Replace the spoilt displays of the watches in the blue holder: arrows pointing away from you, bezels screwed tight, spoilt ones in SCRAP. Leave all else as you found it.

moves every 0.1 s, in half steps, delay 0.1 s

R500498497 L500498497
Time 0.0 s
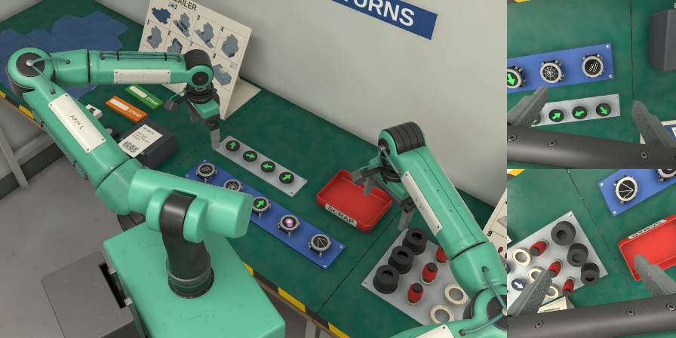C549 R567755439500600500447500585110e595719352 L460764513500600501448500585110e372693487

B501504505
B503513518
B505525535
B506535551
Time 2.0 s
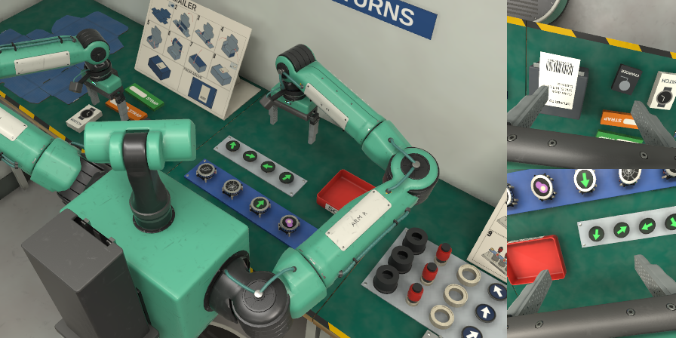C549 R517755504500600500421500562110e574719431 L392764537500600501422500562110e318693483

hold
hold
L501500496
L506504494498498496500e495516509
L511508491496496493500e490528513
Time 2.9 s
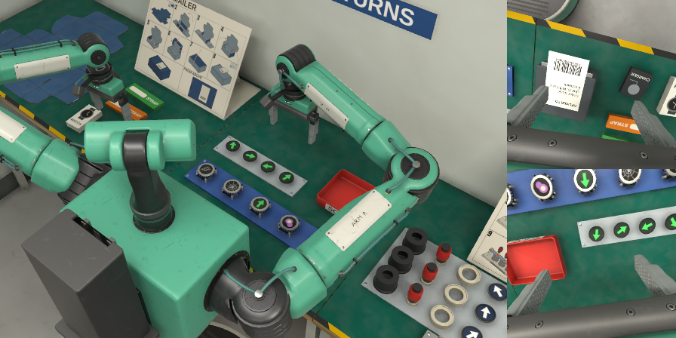C549 R517755504500600500421500562110e574719431 L396768536508600496419509558110e315704487

L548526479490492485500e491580541
L557524477487492485500e497584550
L566522474485494483500e508588558
L576518470484496485500e519586565
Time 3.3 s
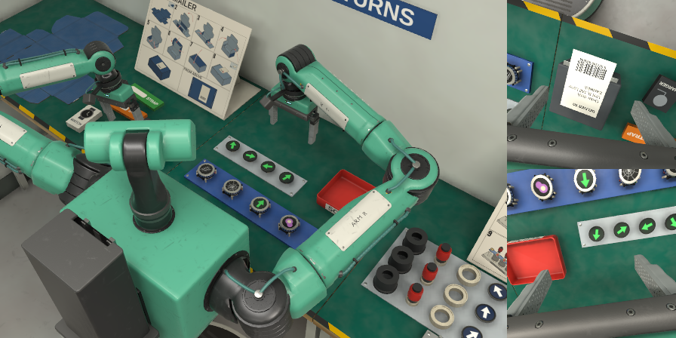C549 R517755504500600500421500562110e574719431 L407774532519597489418522552110e314721496

L583514465486498486500e530582570
L590510461486500489500e542580578
L594502457488504492500
L594496451489506495500e569564587
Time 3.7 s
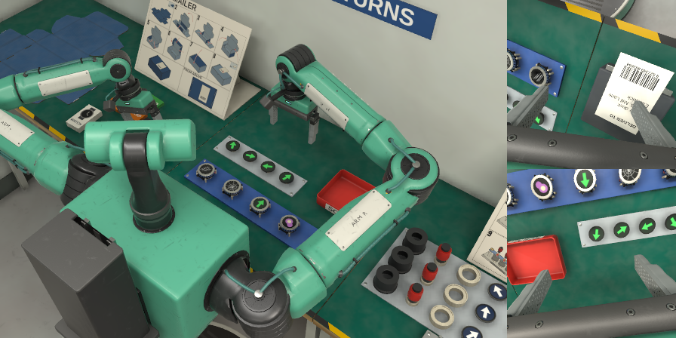C549 R517755504500600500421500562110e574719431 L424777525528593478420535548110e322737512

L592490447491508497500e580548587
L589484444494510500500e588528584
L583480441499510504500e597512581
L576478440502510507500e605494575
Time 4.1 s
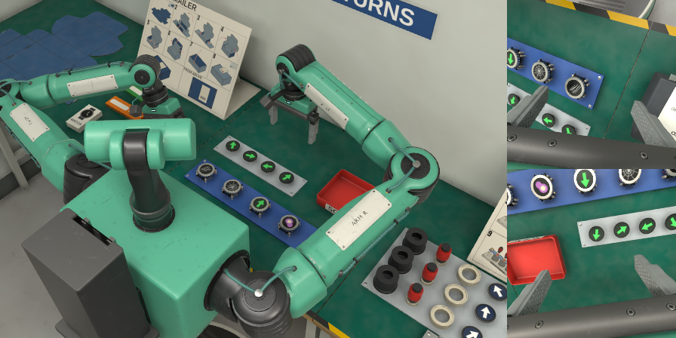C549 R517755504500600500421500562110e574719431 L443775514527592471423538551110e341744529

L568478440504510510500e606484568
L558480442509510511500e606470560
Re499500501 L548482444512508511500e603460548
L541482448513508512500e597448537
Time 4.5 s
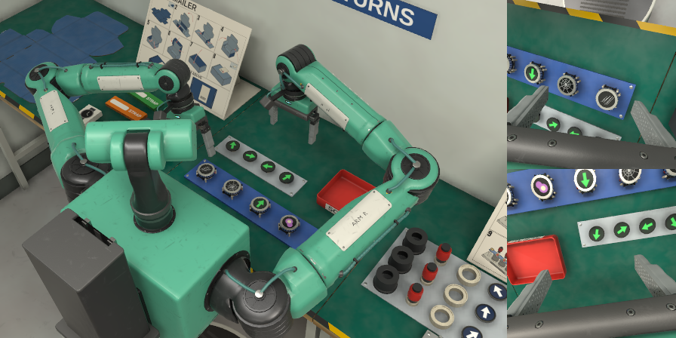C549 R517755504500600500421500562110e574718431 L457771502518595474424530558110e363738541

L533484454516506512500e593444527
L524486460519504512500e588442518
L519488466519502512500e577444512
L513490471517502511500e567448505
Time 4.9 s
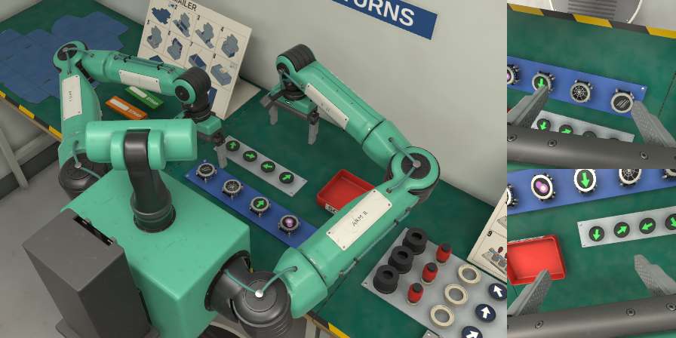C549 R517755504500600500421500562110e574718431 L464768493508599485424515563110e381726545

L511492477516502510500e558450500
L507494481514500508500e547458497
L505496486511500505500e537468496
L504496490509500503500e525478497
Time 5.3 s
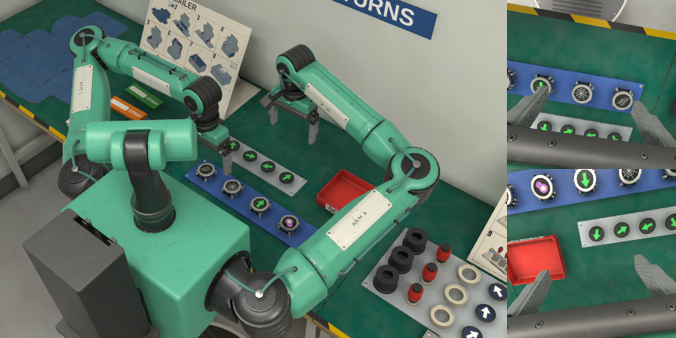C549 R517755504500600500421500562110e574718431 L466767488501600496424503565110e392716545

L501496493506500503500e516484498
hold
hold
hold
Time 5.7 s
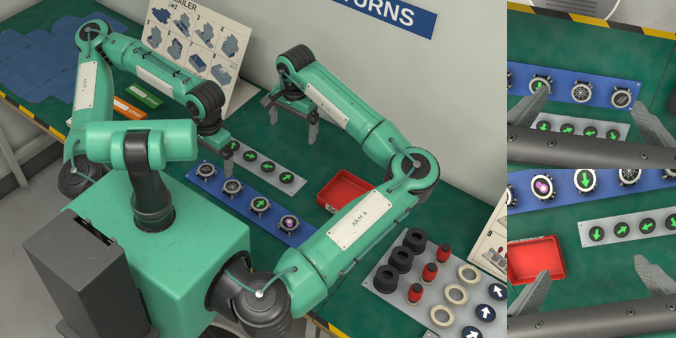C549 R517755504500600500421500562110e574718431 L466767487500600500424500565110e394714544

hold
hold
L501498496
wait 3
R501498490500522500460 L498498496
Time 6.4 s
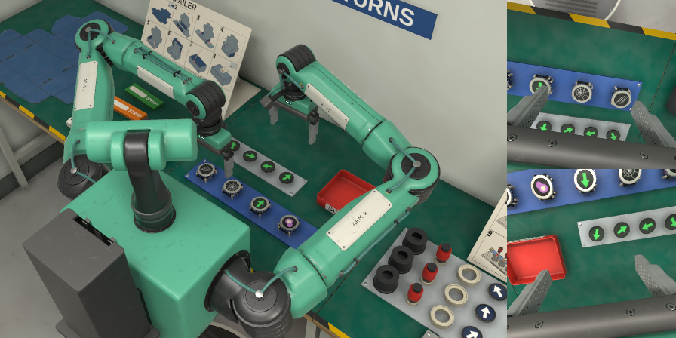C549 R517755504500600500421500562110e574718431 L466767487500600500424500565110e394714544

R505498480500550500460
R512498464500580500460 L500498497
R516498449500600500476
R518498443501610499500
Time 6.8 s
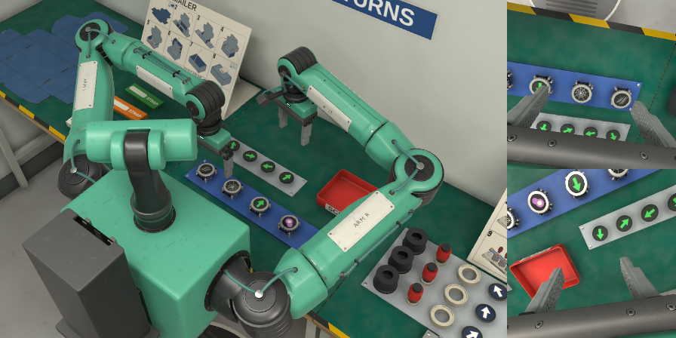C549 R519755499500600500454500589061e577717426 L466766487500600500424500565110e394714544

R517498442500612500500
R516498443500614500500e524476448
R517498444500614500500e523474447
R517498444500612500500e521476446
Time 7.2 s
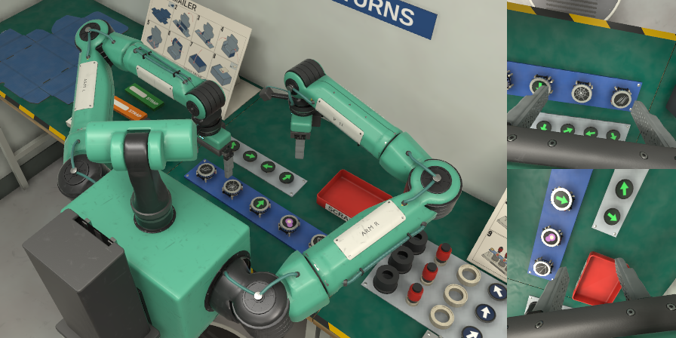C549 R523755487500600500533500594061e583712415 L466767487500600500424500565110e394714544

R516498443500612500500e520478444
R516502443500614500500e517480444
R517504444500614500500e517482444
R517512444500612500500e517488444
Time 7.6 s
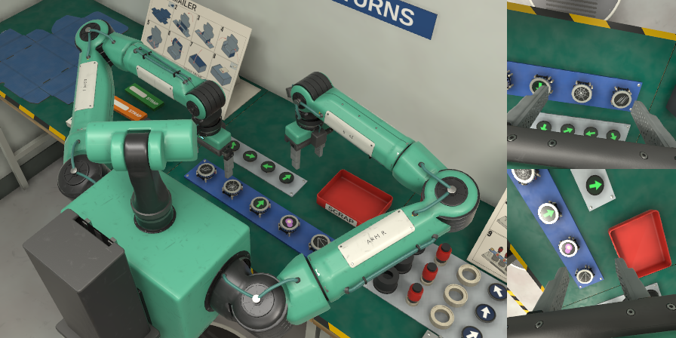C549 R526756476500600500592500540061e586707403 L466766487500600500424500565110e394714544

R517522442500612500500e516490443
R516550443500614500500e517500444
R517576444500614500500e519512449
R517592444500612500500
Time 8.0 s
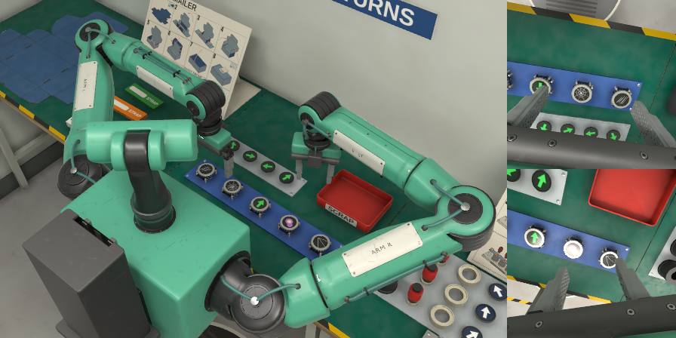C549 R530764464500600500592500460061e590707391 L466766487500600500424500565110e394714544

R517592444500612500500
R516584443500614500500
R514576444500614500500e515528459
R510562457500614500500e509518470
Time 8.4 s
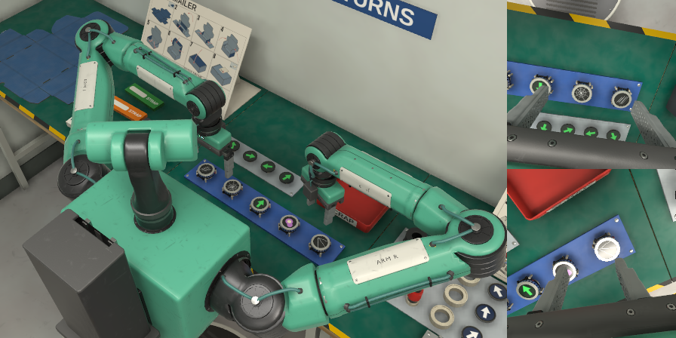C549 R534782453500600500533500406061e593713381 L466766487500600500424500565110e394714544

R505550474500608500500e505512486
R503534489500590500500e501510499
R500522497500566500500e502506504
R499510499500536500500
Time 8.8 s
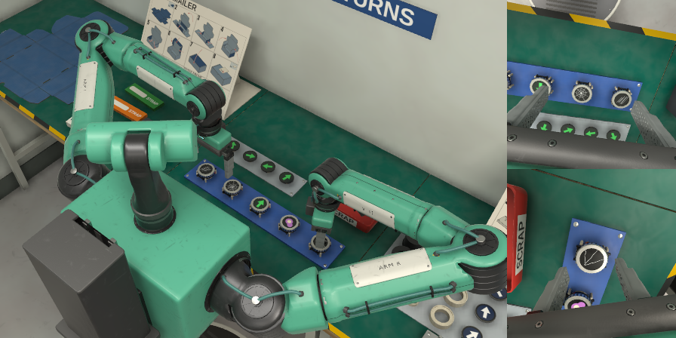C549 R535792448500600500463500407061e594715379 L466766487500600500424500565110e394714544

hold
hold
hold
hold
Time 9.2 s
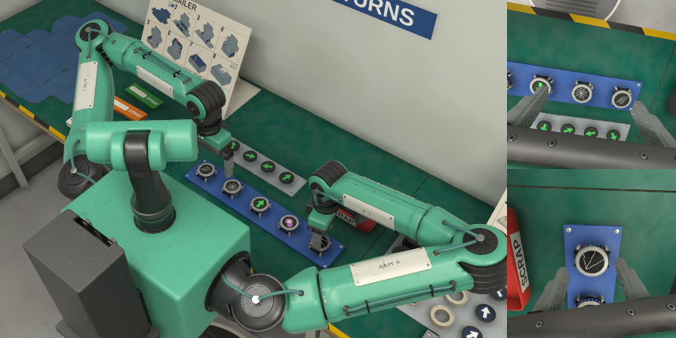C549 R535793448500600500454500411061e594715379 L466766487500600500424500565110e394714544

R499498499500500500500
R497496497
hold
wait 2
R497510500
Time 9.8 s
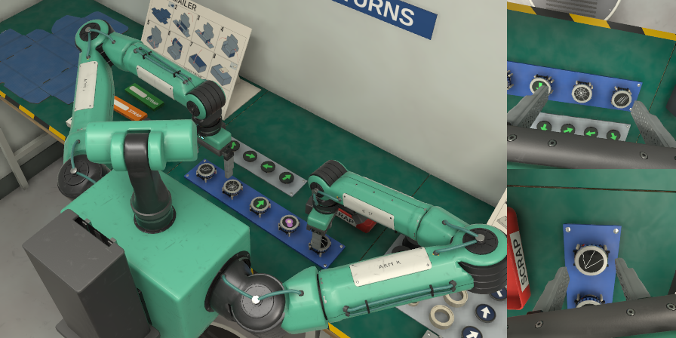C549 R535793448500600500454500411061e594715379 L466766487500600500424500565110e394714544

R497522500
R499528501
R499526501500498500500
R497520500
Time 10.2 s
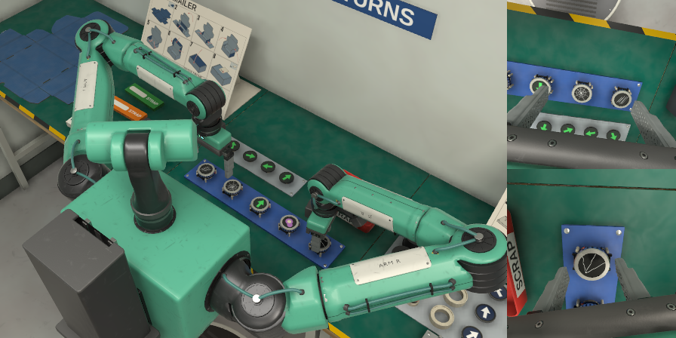C549 R535798448500600500454500411061e594718381 L466766487500600500424500565110e394714544

R499514499
hold
R499502499
R499500499
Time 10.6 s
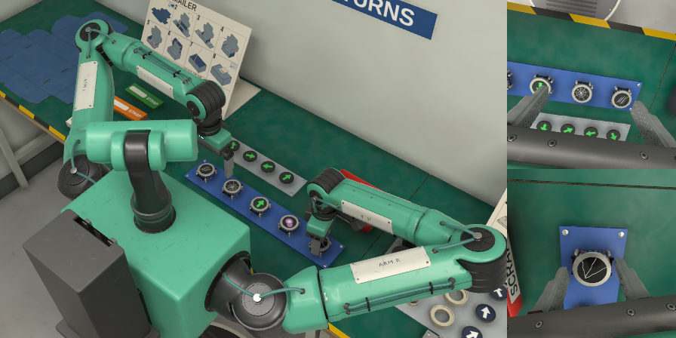C549 R535800449500600500455500411061e595719382 L466766487500600500424500565110e394714544

R499500499500500500460
R499498499500500500460
R499498499500500500460
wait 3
R499498499500500500460
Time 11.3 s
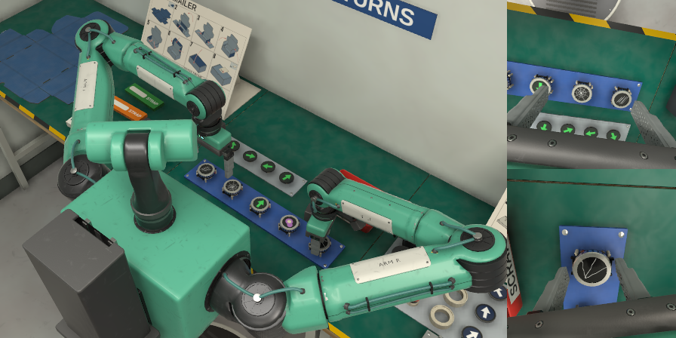C549 R535801449500600500455500411049e595719382 L466766487500600500424500565110e394714544

R499498499500500500490
R499498499500500500490
R499500499500500500490
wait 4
R499498499500482500500
R499498499500458500500
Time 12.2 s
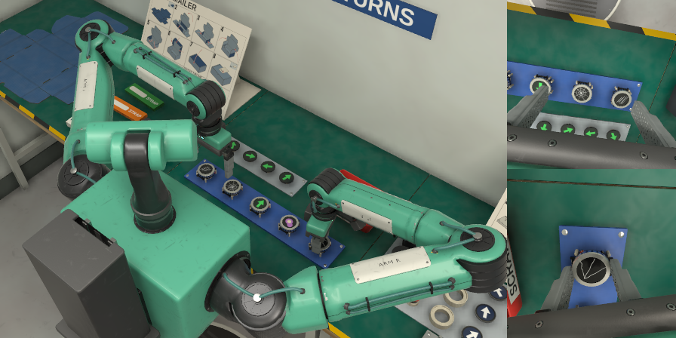C549 R535801448500600500459500409048e595719382 L466766487500600500424500565110e394714544

R499498499500424500500e501498499
R499498499500394500500
R499498499501380499500e501500499
R499498499501378501500
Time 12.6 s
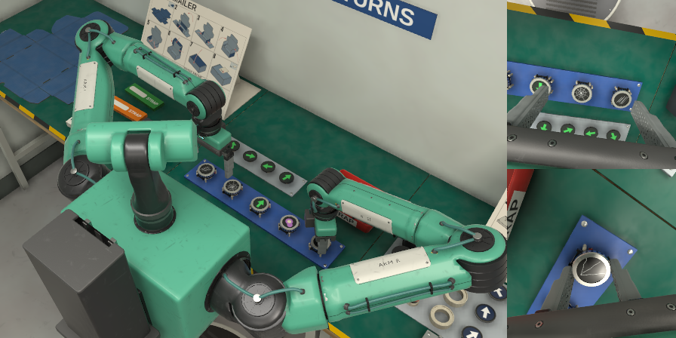C549 R535801448500600500526500403048e595719382 L466766487500600500424500565110e394714544

R499498499501380501500e500502500
R499500499500380500500
R499498499501378499500
R499498499500378500500e500502500
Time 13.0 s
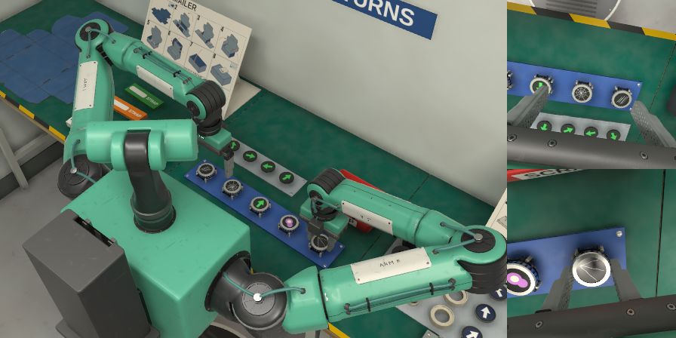C549 R535800448500600500591500458048e595720382 L466766487500600500424500565110e394714544

R500498500500378500500
R499498501500378500500e501502501
R497498500501378501500
R497498500501378501500e500502500
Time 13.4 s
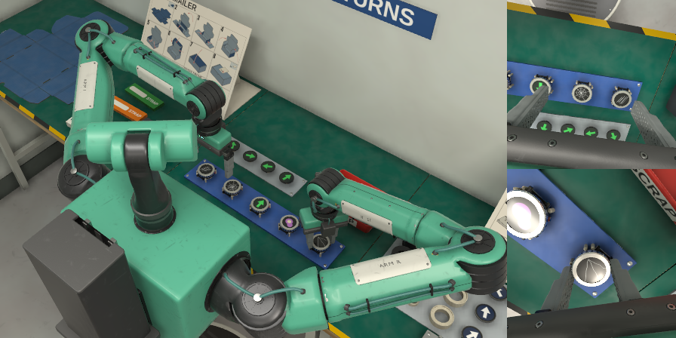C549 R535800448500600500590500544048e595721382 L466766487500600500424500565110e394714544

R499500499500378500500
R499498499500378500500e500500500
R499498499500380500500
R499498499500380500500
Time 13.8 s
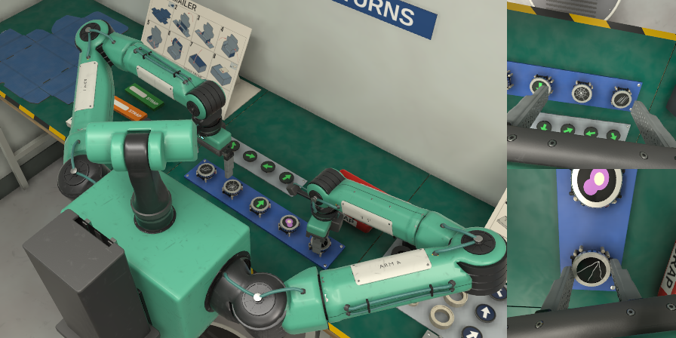C549 R535800448500600500523500597048e595721382 L466767487500600500424500565110e394714544

R497498500500378500500e501500501
R499500499500378500500
R499498499500378500500
R499498499500378500500e500502500
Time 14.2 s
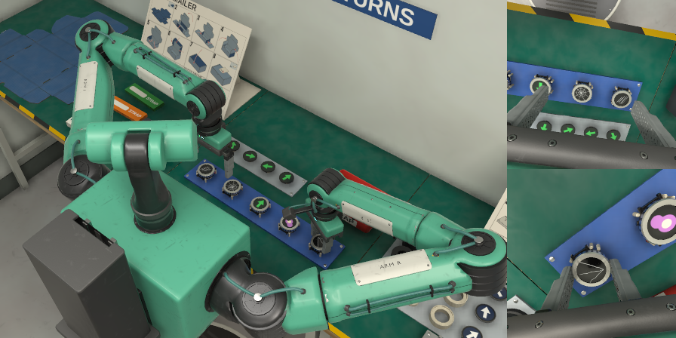C549 R535800448500600500440500580048e595722381 L466766487500600500424500565110e394714544

R499500499500378500500
R499498499500378500500e499500504
R499498499500378500500
R499500499500382500500
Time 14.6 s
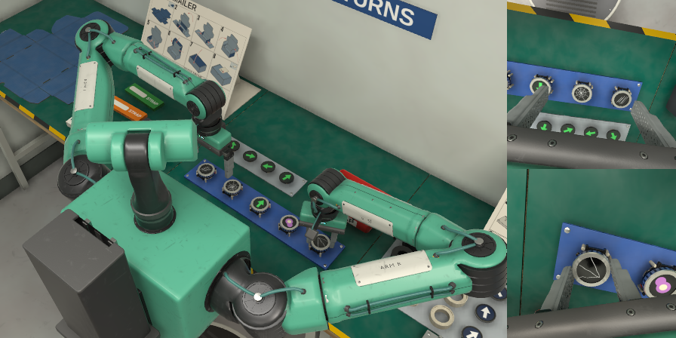C549 R535800448500600500400500504048e595722381 L466766487500600500424500565110e394714544

R499500499500404500500e499500504
R499498499500430500500
R499498499501462499500
R499498499501486499500
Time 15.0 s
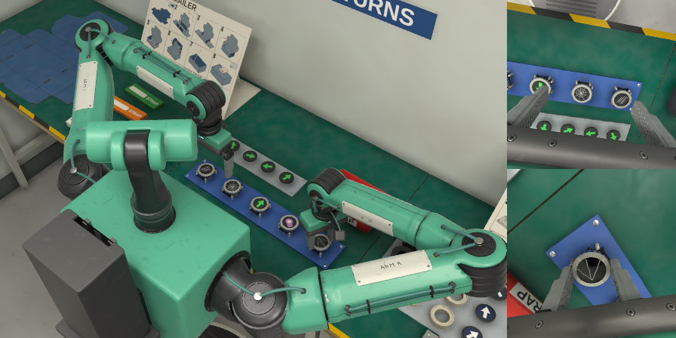C549 R535800448500600500412500453048e595722381 L466767487500600500424500565110e394714544

hold
hold
R499500499500500500510
R499500499500500500509
hold
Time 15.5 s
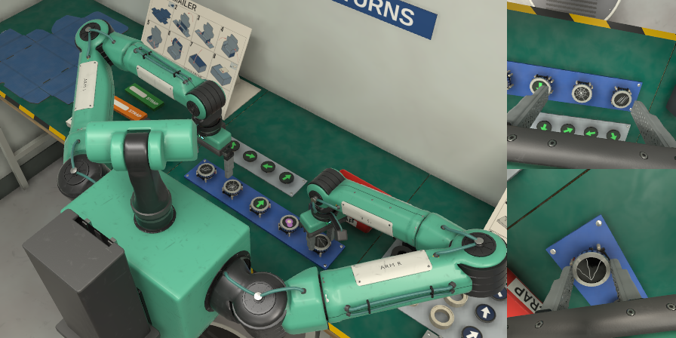C549 R535800448500600500413500451057e595722381 L466766487500600500424500565110e394714544

hold
R499498499500508500500
R499498499500548500500
R500498500500592500500e500496500
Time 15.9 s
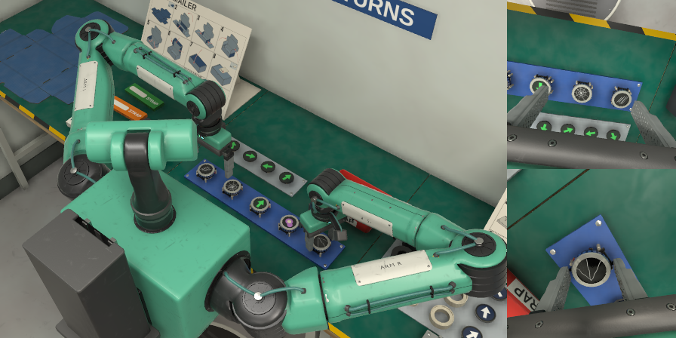C549 R534800448500600500410500457057e595722381 L466766487500600500424500565110e394714544

R500498500500614500500
R499498499500618500500
R497498497500618500500e499502504
R499498499500618500500
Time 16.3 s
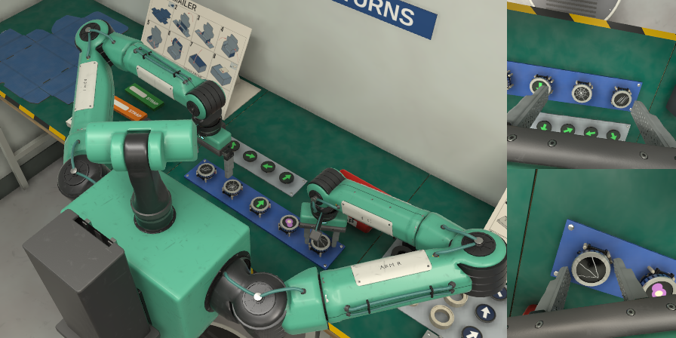C549 R535800448500600500407500536057e595722382 L466766487500600500424500565110e394714544

R499498499500618500500e500492500
R499500499500618500500
R499498499500618500500
R499498499500620500500e501498499
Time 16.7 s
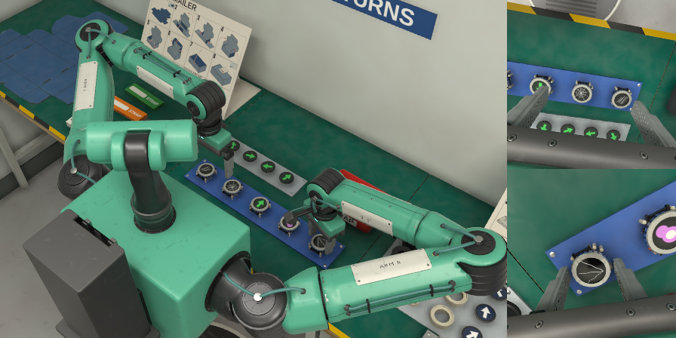C549 R534800448500600500466500594057e595721382 L466766487500600500424500565110e394714544

R499498499500620500500
R499498499500618500500e500494500
R499498499500618500500
R500498500500618500500
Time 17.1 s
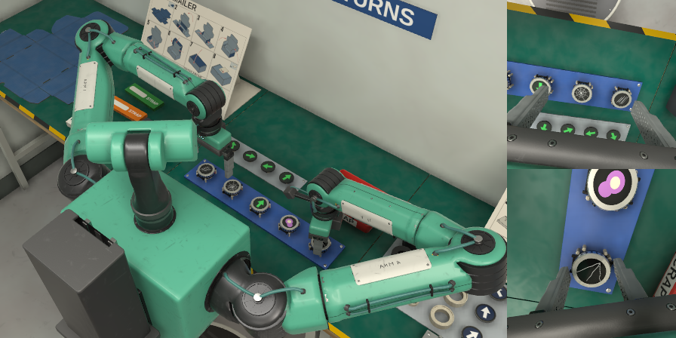C549 R535800448500600500549500587057e595720382 L466766487500600500424500565110e394714544

R499500499500618500500e500498500
R499500499501618499500
R499498499501618499500
R499498499500614500500e499500504
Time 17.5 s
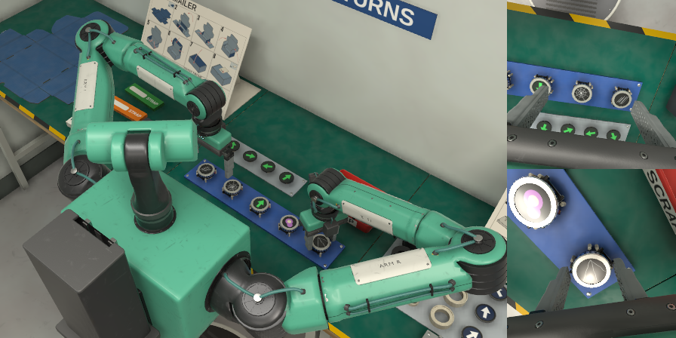C549 R535800448500600500598500520057e595720382 L466766487500600500424500565110e394714544

R499498499500592500500
R499498499500566500460
R499500499500536500460
R499498499500512500460
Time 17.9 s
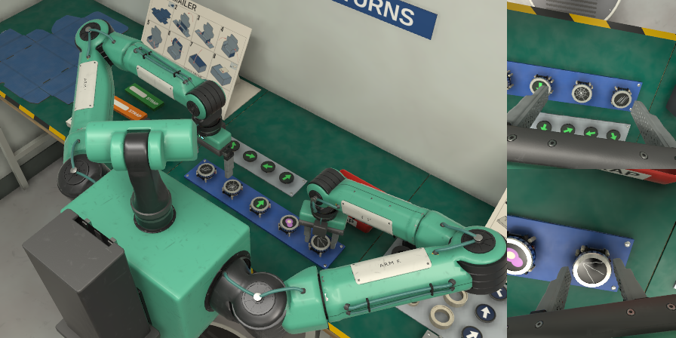C549 R535800448500600500592500461049e595720382 L466766487500600500424500565110e394714544

R499498499500500500490
R500498500500496500490 L499498499
R499498499500478500490
R499498499500452500500e499494501
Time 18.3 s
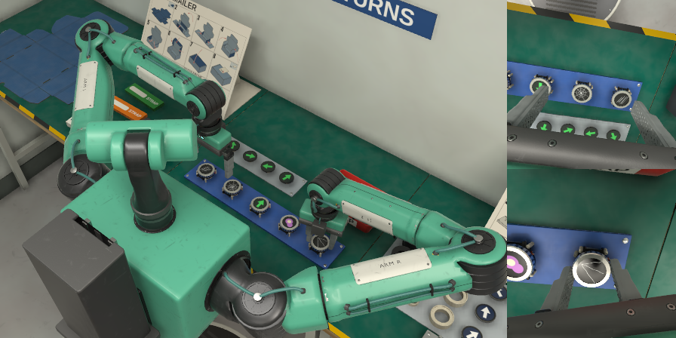C549 R535800448500600500592500461049e595720382 L466766487500600500424500565110e394714544

R499498499500422500500
R499498499500402500500
R499500499500392500500e501504501
R499500499501388501500
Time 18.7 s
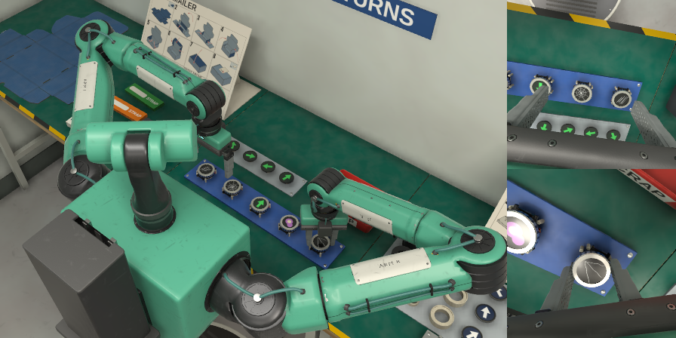C549 R535800448500600500598500519049e595720382 L466766487500600500424500565110e394714544

R499498499500388500500e500500503
R499498499500388500500
R499498499500388500500
R499498499501388501500e500502497
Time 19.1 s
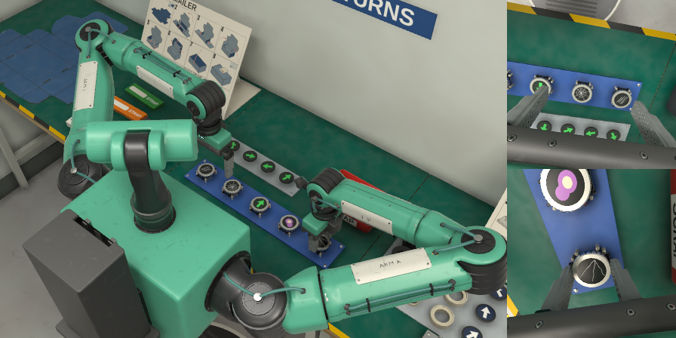C549 R535800448500600500553500585049e595721382 L466766487500600500424500565110e394714544

R499498499500388500500
R499498499500388500500
R500498500500388500500e499504504
R500500500500388500500
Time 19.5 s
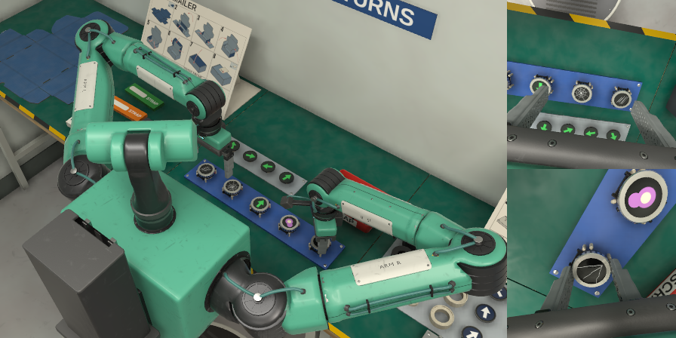C549 R535800448500600500475500597049e595721381 L466766487500600500424500565110e394714544

R499498499500388500500e499500504
R499498499500388500500
R499498499500388500500e501498499
R499500499500388500500
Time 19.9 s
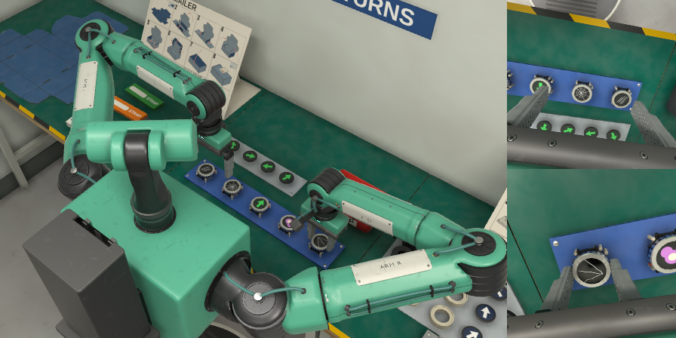C549 R535800448500600500413500549049e595721381 L466766487500600500424500565110e394714544

R497498500500388500500
R497498500500392500500e501502501
R499498499500410500500
R499498499500434500500
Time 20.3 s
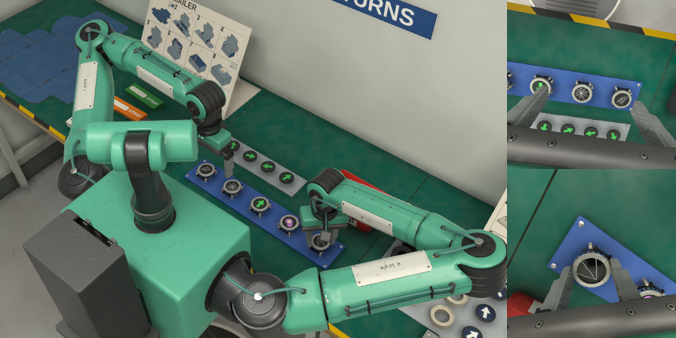C549 R535800448500600500404500472049e595722382 L466766487500600500424500565110e394714544

R499500499500464500500
hold
hold
hold
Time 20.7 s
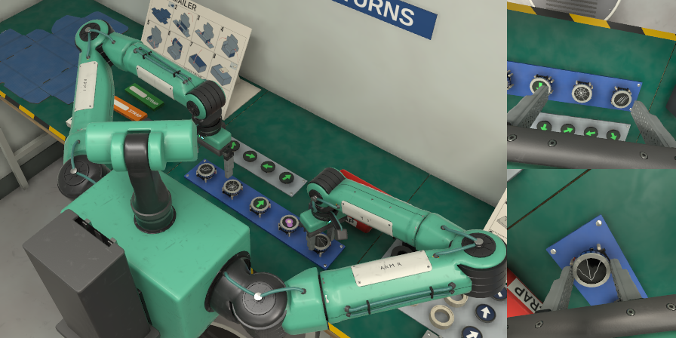C549 R535800448500600500412500452049e595722382 L466766487500600500424500565110e394714544

hold
R499496499 L515498490501500499460
R499492499 L535498478501500499460
R499486499 L568500460500500500460
R501480496 L598500444500500500476
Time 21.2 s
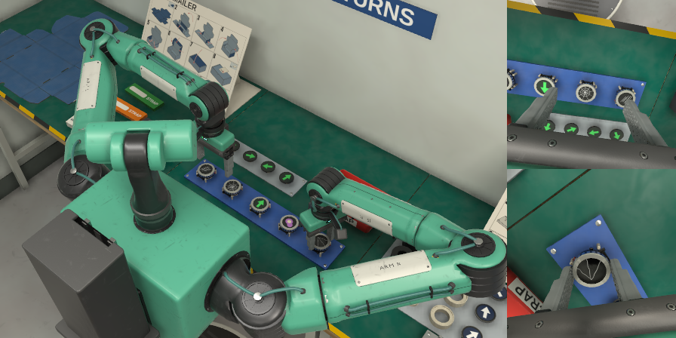C549 R535799448500600500412500452049e595722381 L471766484500600500424500565066e405712544

R511470488501508501500e499484475 L614502435e646478474
R526462475501520501500 L616504433e639480464
R553446453500532500500 L613510434
R575434433499540499500 L613520434
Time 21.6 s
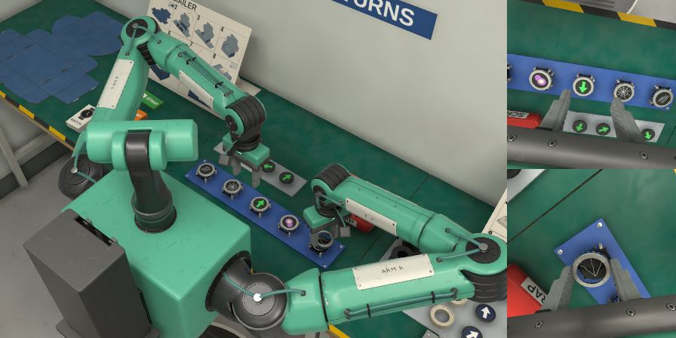C549 R539793445499600500408500460049e595719369 L495767471499600500424499565053e435708536

R586430424499544499500 L614542435
R587436423499546499500e481516360 L614564435
R589454424500546500500e473528369 L614576438
R589474424499546499500 L609574441
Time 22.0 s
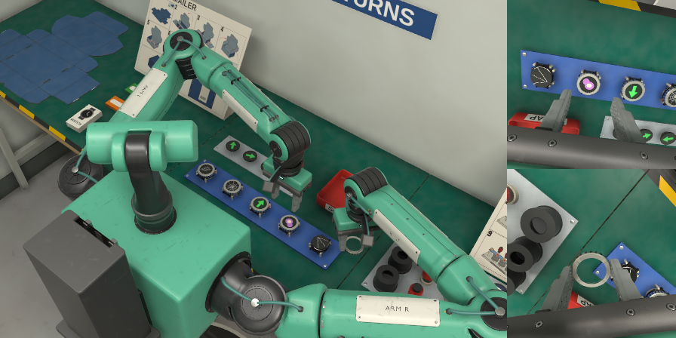C549 R557779429500600501400500491049e591723339 L519778457499600500424499565053e460715523

R589486424499546499500 L582564454
R583492427499544499500 L550552470e546528464
R561494445499536499500 L521536490
R539498465499526499500 L504520498
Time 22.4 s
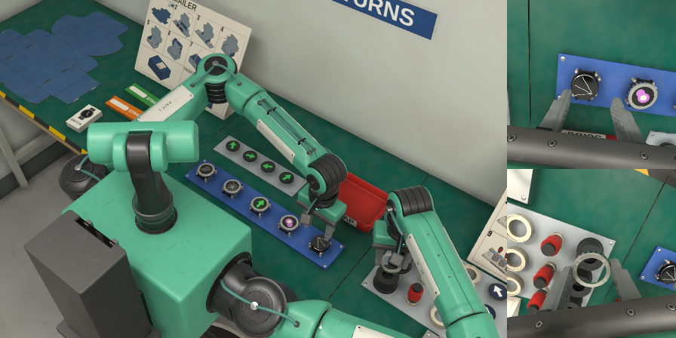C549 R575777414499600501403499523049e584733320 L535790448499600500424499565053e472721515

R518498487499514499500 L497510503
R504500496
R499498499
hold
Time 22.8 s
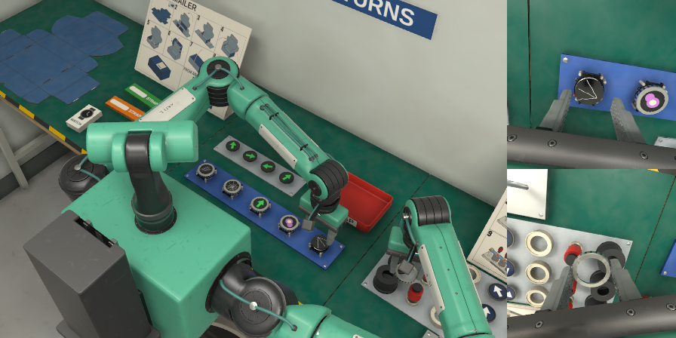C549 R578777411500600500405500532049e583734318 L535793448500600500424500565053e472722515

hold
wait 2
R496498502 L496498502
hold
hold
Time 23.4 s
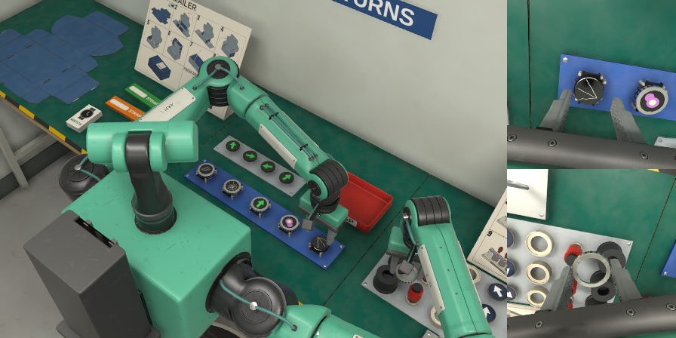C549 R578777411500600500405500531049e583734318 L535793448500600500424500565053e472722515

L497498500
hold
L499502499
L500512497
L501520499
L501524499
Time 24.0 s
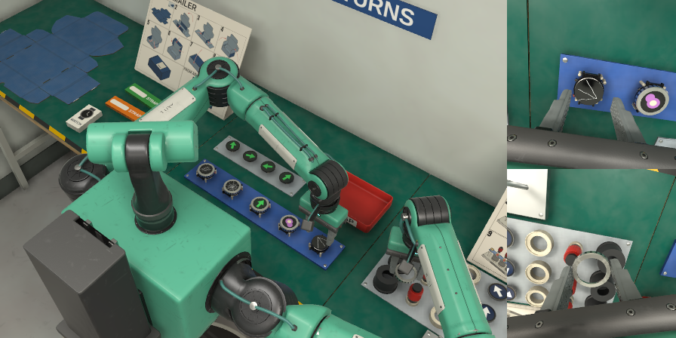C549 R578777411500600500405500531049e583734318 L535794448500600500424500565053e472723515

L501522499
L500516497
L499510499
L497504500
